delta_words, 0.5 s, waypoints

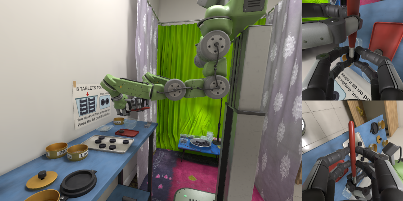R -65 171 816, -19 71 -68, -54 -66 -53, 6, tips 18 -11 146, 18 12 146, -18 12 146, -18 -10 146. L -147 203 863, 19 71 68, -19 71 -68, 9, tips 19 13 145, 18 -12 146, -18 -11 146, -18 11 146. Base. Camera 338, 0 15 99, 100 -3 0

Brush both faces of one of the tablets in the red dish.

R left 1 down 1 tipaway 0 close 6t500515492i500476488m500478489r500522489 L up 1 close 9t499493497i503512495m503506498r503493497 B500500500
